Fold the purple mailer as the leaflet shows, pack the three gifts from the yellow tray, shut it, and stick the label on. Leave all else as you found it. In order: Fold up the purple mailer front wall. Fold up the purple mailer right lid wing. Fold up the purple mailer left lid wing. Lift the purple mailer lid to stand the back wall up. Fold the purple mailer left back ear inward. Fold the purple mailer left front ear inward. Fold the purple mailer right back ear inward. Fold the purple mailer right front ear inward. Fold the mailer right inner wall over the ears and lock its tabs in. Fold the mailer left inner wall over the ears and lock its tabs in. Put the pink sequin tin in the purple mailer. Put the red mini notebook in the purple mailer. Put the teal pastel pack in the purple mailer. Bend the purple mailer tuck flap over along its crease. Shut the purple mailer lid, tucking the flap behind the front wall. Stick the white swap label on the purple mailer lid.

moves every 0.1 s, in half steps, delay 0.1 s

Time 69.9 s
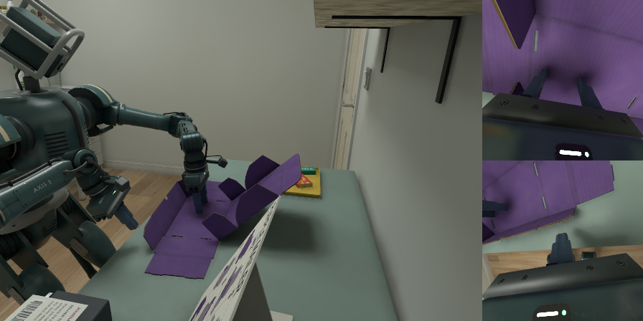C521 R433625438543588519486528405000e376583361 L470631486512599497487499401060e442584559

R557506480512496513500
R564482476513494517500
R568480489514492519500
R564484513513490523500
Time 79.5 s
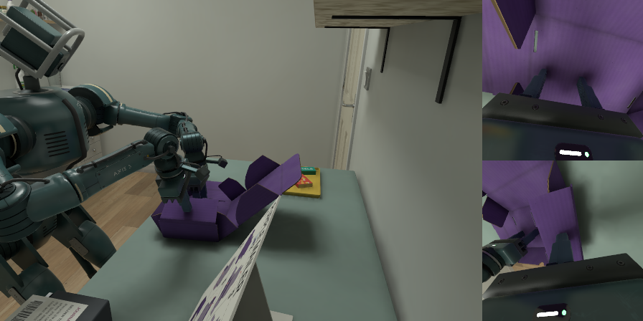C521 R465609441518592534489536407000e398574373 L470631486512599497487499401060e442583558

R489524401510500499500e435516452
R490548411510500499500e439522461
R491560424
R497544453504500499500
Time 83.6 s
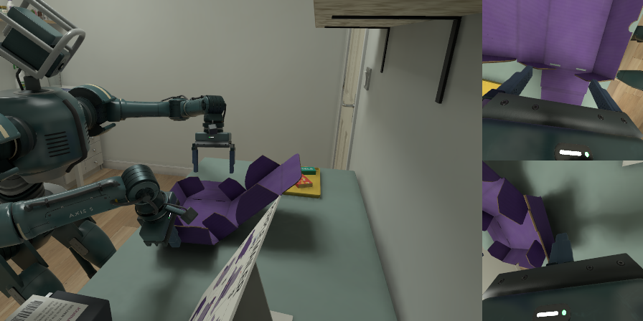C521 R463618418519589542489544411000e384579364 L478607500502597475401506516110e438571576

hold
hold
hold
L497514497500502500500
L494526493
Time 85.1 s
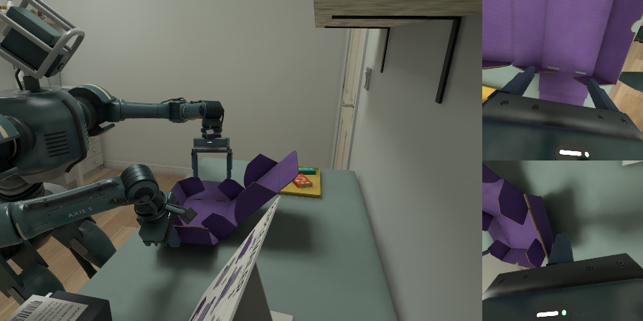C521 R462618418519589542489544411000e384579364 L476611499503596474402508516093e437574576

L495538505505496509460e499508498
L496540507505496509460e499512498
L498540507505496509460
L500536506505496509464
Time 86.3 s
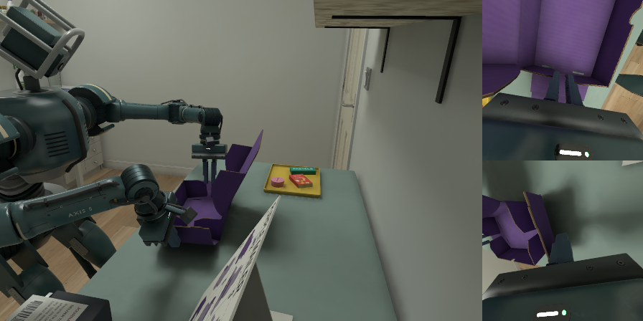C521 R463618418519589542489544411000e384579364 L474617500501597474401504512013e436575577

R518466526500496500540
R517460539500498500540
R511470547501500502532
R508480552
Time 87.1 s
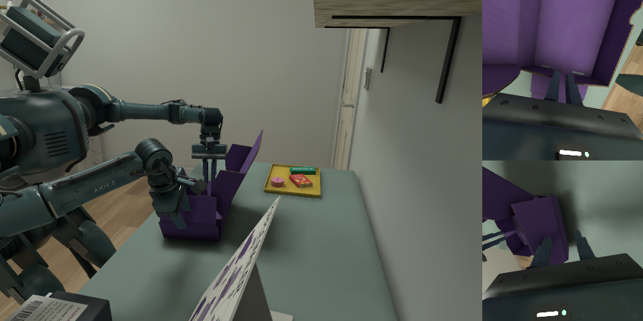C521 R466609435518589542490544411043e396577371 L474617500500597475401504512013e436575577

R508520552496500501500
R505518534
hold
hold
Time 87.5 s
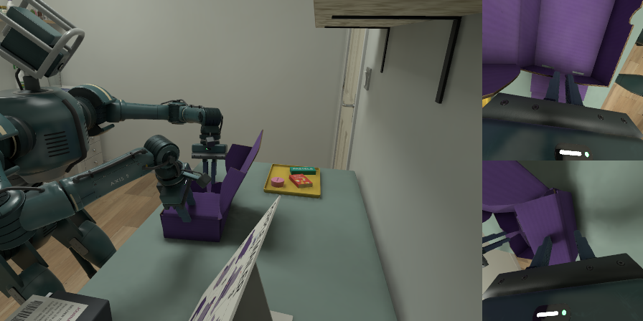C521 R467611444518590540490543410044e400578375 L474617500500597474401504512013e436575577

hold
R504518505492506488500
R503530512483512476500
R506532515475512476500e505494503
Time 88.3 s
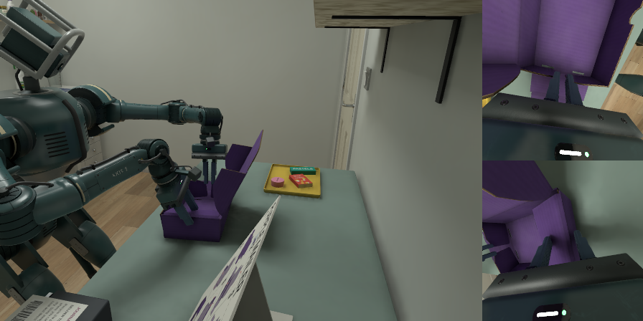C521 R469618448540590515489521403044e404576379 L474617500500597475401504512012e436576577

R515534502467504484500
R514540498475502486500
R513542496485500490500
R510532497492500494500
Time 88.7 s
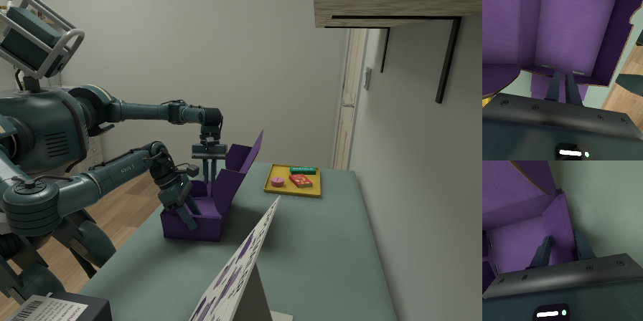C521 R471624448550587496488502401044e408578384 L475617500501597475401504512012e436576577

hold
hold
hold
R503504495501500502490
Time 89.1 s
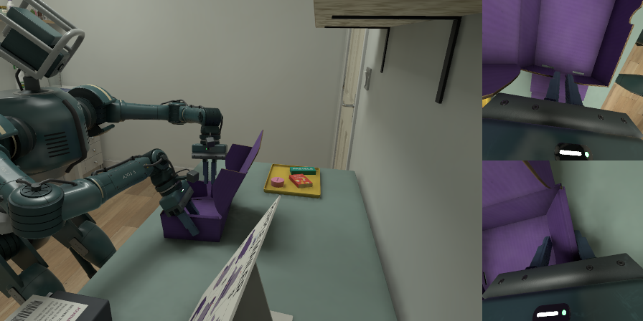C521 R472627448552585494488500401044e408579384 L474617500500597475401504512012e436576577

R502506493499500502490
R502506491498500501490
R502506493500500500490
R502506491500500500490
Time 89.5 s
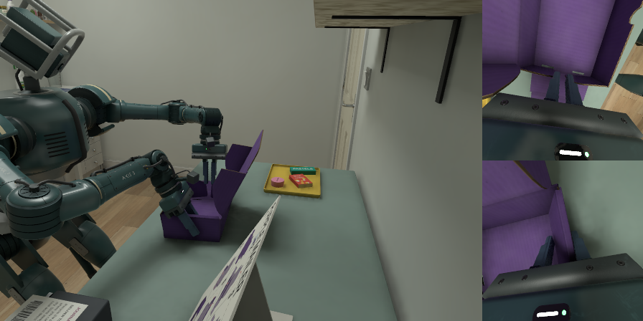C521 R472627446551586494489500401028e407579383 L474617500500597475401503512012e436576577

R501506496500500500490
R501504498500500500490
R501504502500500500490
R501504504500500500491
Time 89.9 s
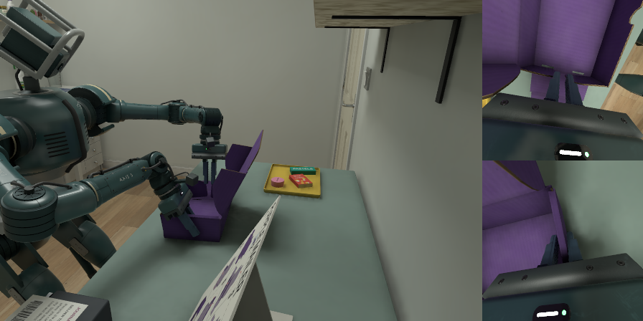C521 R471628444551586494489500401013e406579382 L474617500500597475401503512012e436576577

R502504508500500500493
R503504510500500500494
R503504512498500501495
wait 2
R503512512500500500506
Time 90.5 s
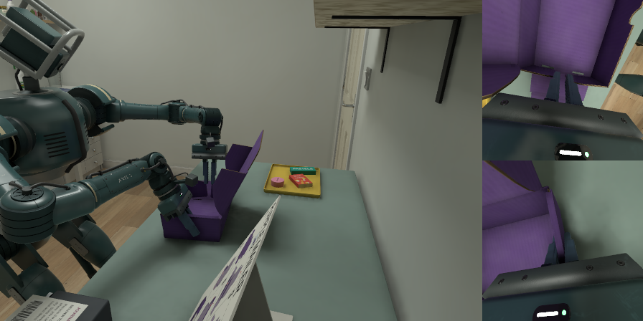C521 R471628444551586495489500401009e405579382 L474617500500597475401503512012e436576577

R503520512
R503528512
R501534512
R501536512e508508512
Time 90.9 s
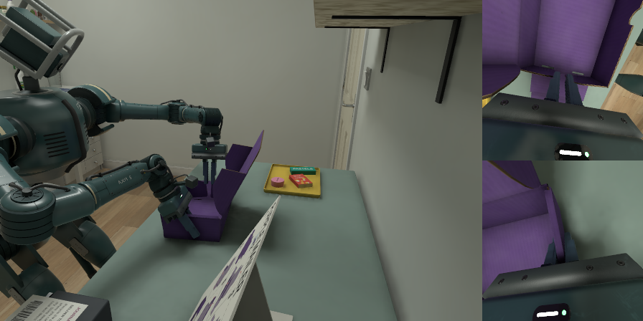C521 R472629444552585495489501401009e405580382 L474617500500597475401503512012e436576577

R501540512
R501540510 L491528498
L492526494
R503536512 L491524490
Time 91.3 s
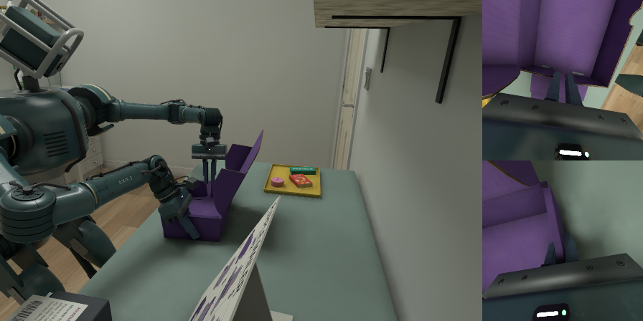C521 R471630444551586495489501401009e405579382 L474617499501597475401504511012e437576577

L491520490
L490506494
L490490501
L491476505
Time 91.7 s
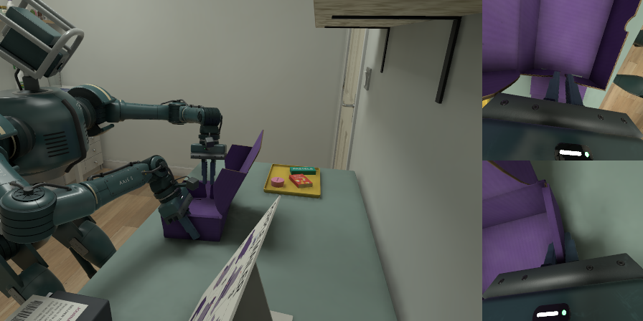C521 R471630444550586496490501401009e406579382 L473616498498597476401501512015e437575576

L497464505
L501476504
L502494501
hold
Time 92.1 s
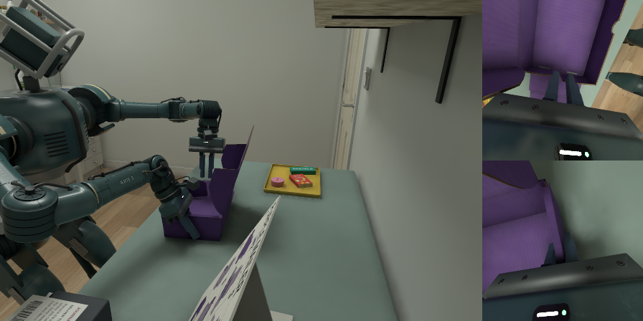C521 R471630445550587495489501401009e406579382 L472611499497597476401500512015e437573576

hold
hold
hold
L508504500
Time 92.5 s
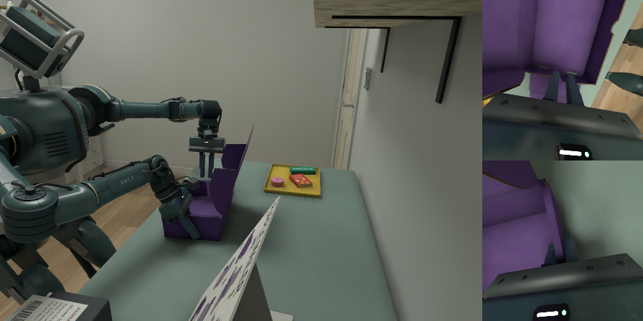C521 R471630445550587495489501401009e406579382 L472610499497597476401500512015e437573576

hold
hold
hold
hold
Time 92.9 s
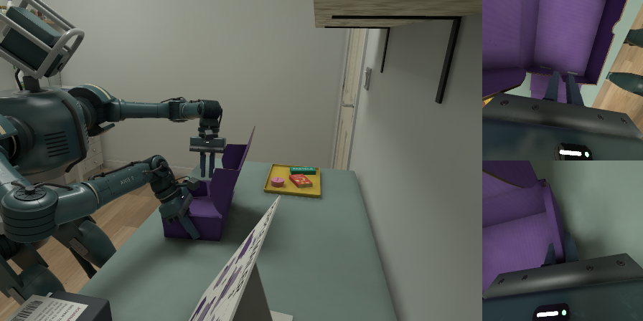C521 R471630445550587495489501401009e406579382 L472610499498597476401500512015e438573576

hold
hold
R504532505499502496529 L502496516502484501485
R503532503497502497500 L501488533505468503500
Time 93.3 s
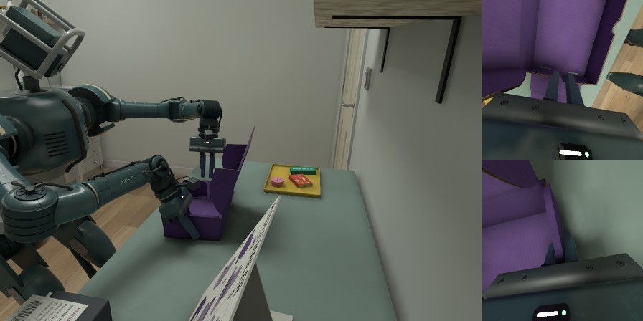C521 R471630445550587495489501401010e406579382 L472610500498597477400500508011e437573576

R502532501493502498500 L500482544507460504500
R501532498487502497500 L500482544507460504500
R503532495482502497500 L499482542507460504500e487478527
R502534493481502497500 L500486544507462502500
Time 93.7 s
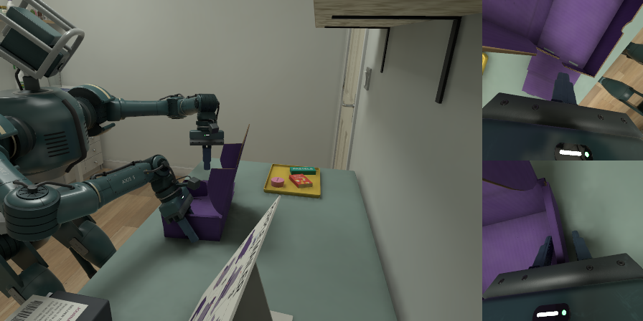C521 R471631444549587491489495401038e407579384 L471606509502598481402498479000e434570582

R502534493481502497500 L502490545509462502500
R502536493481502497500 L505498546509460504500
R502536493 L506504544507460504500
R498532494 L508512543507462502500
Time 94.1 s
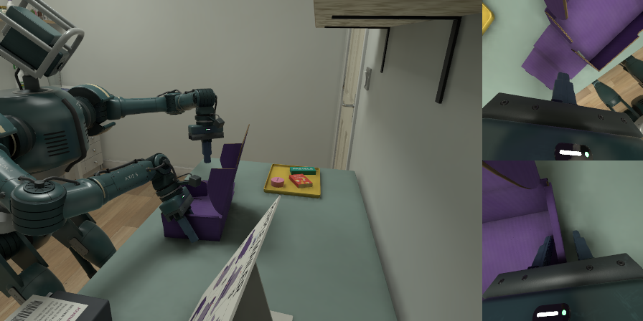C521 R471630443549586485491488401039e409578386 L471604518505599488412499452000e431568587

R487502499499504498500 L512522542509462504500
R474468505508504500500 L513526538509462504500
R470432511514504498500 L510526537507462502500
R468412513516504498500 L508526535506462500500
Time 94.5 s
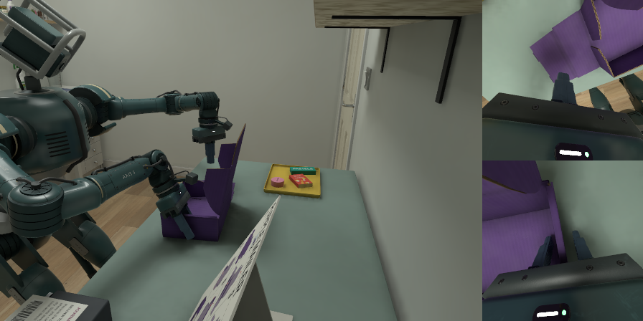C521 R467624444547588490489494401038e407576383 L474609527505600495429500429000e429569590

R468412513517502501500e488464480 L510532535507460502500
R474422518518500503500e492466486 L512532534509460502500
R493458541511500503500e514482515 L510530537509462502500
R512502565e539498549 L510530537507462502500
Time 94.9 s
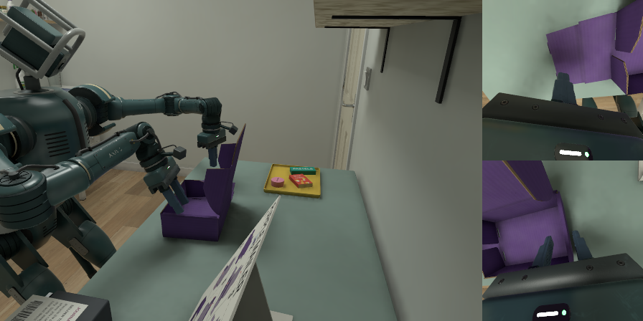C521 R462609449546589499489505401038e406570381 L476615534505600502452504412000e427570592

R521534567501500510500 L512532536507462502500
R518548551500500521500 L511530532507464502500
R510556528500500529500 L505518519504476501500
R507562517499498534500
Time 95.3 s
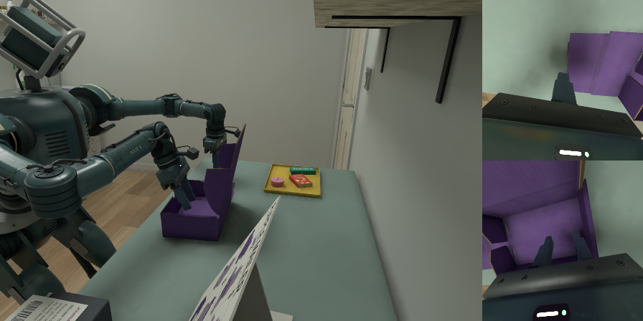C521 R465617460533594499488503401038e414573393 L478621540502600506475507403000e427572593

R505564509499498535500
R504560507500498531500
R503550503500500521500
R501536502
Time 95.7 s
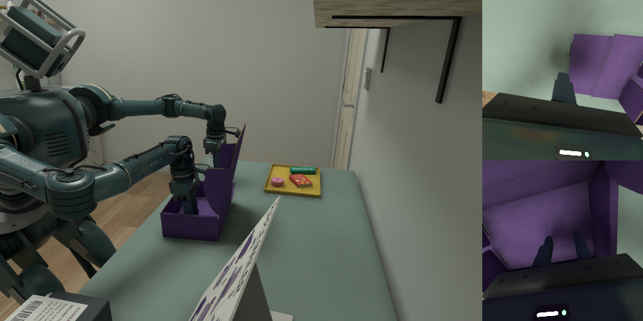C521 R466629462512599499489500401038e417578400 L478621541502600506475507403000e427572593

R500524500
R500518500
R501518498
R501522498
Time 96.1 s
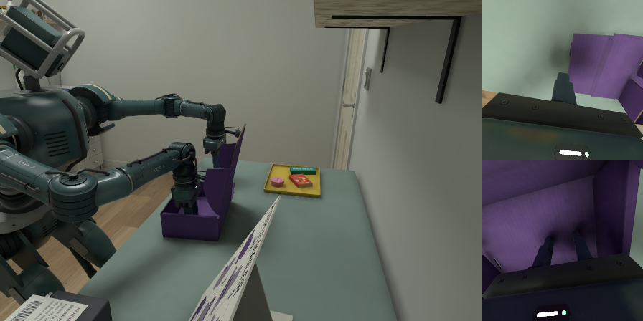C521 R466632462512599499488500401038e416580400 L477620540502600506475507403000e427572593

R501524498
hold
hold
L503522503
L504540505
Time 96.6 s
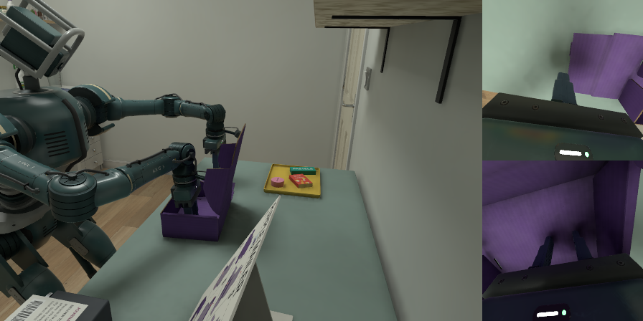C521 R466632462512599499488501401038e416580400 L477622541502600506475507403000e426573593

L504552505
L504548505e497508503
L501540504
L502528501
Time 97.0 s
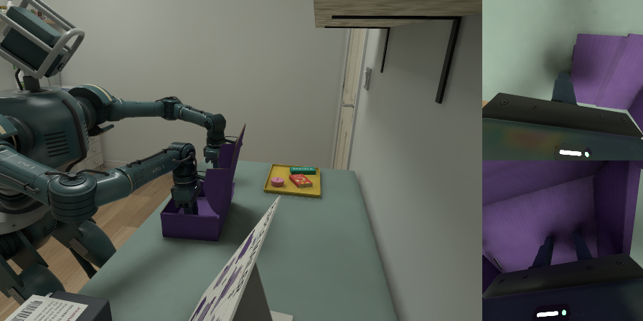C521 R466632462512599499488501401038e416580400 L477631542502600506475507403000e426575593

L502516499
hold
L502510499501502502500
hold
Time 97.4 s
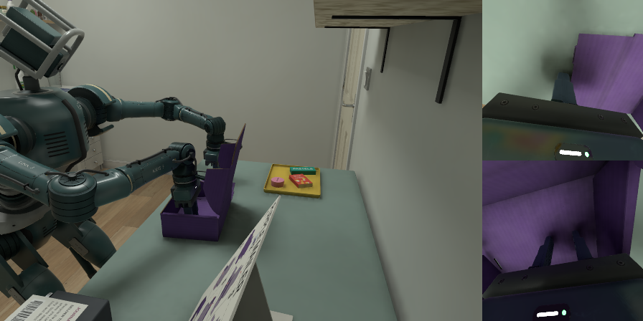C521 R466632462512599499488501401038e416580401 L478632542502600506475507403000e426575593

hold
L501506496
L501504489
L499502482
L500502479
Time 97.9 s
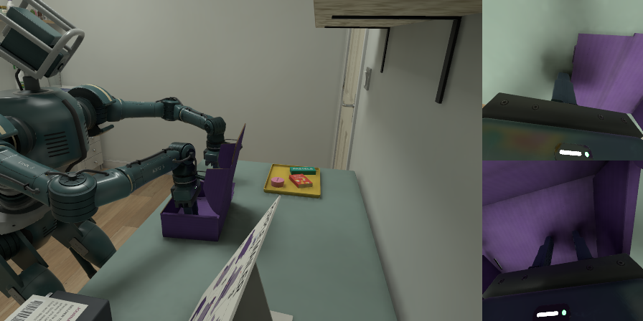C521 R466632462512599499488501401038e416580400 L477632541502600507475507404000e426576592

L500502485
hold
hold
L501500489495502489500
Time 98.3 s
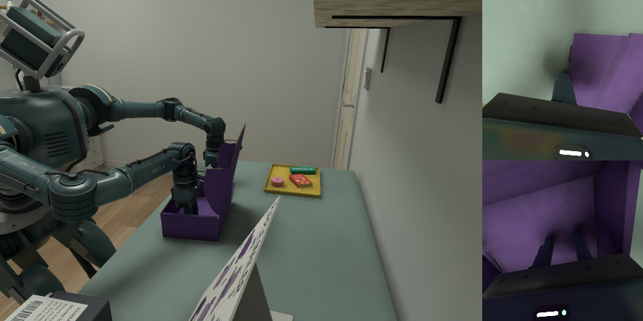C521 R466632462512599499488500401038e416580400 L477632540502600508475508403000e427576592

L502498491491504475500
L502496491487504468500
L502496491487502468500
L499494490490490478500
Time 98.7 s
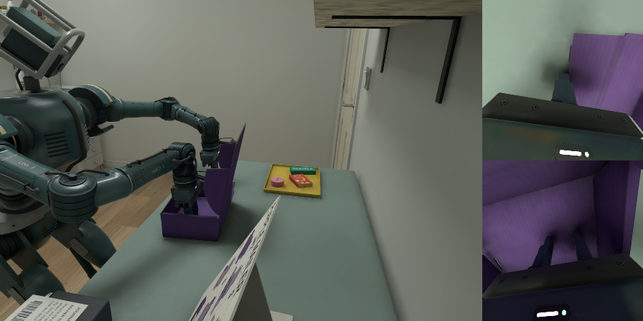C521 R466632462512599499488500401038e416580400 L478632540519598503476508403000e420576599

L497490490489480491500
L497482488490480501500
L496476487491486507500
L497470482492494508500
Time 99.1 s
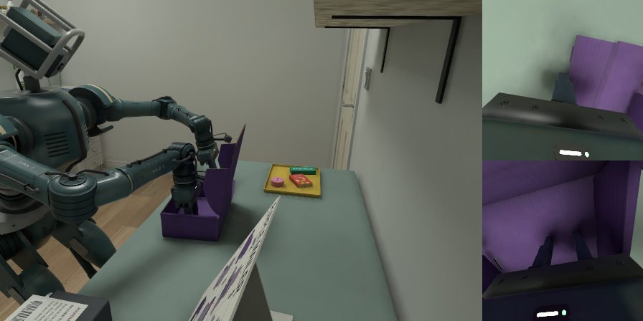C521 R466632462512599499488500401038e416580400 L477629539526597501488504401000e419575600

L498466480490500509500
L497468474492502508500
L498470469491504511500
L497476466485504513500
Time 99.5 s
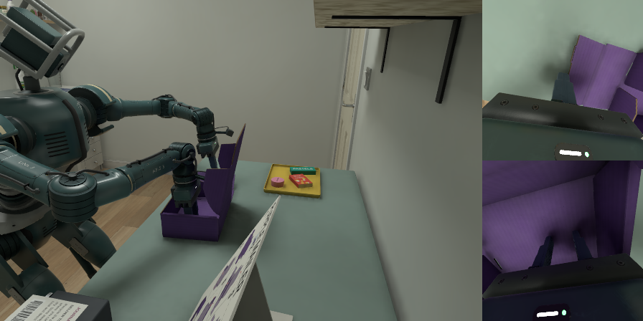C521 R466632462512599499488500401038e416580400 L477622536521598496489499401000e421574598

L496484464477502515500
L496492455468502513500
L496502449463502510500
L496518457460500507500e481514516
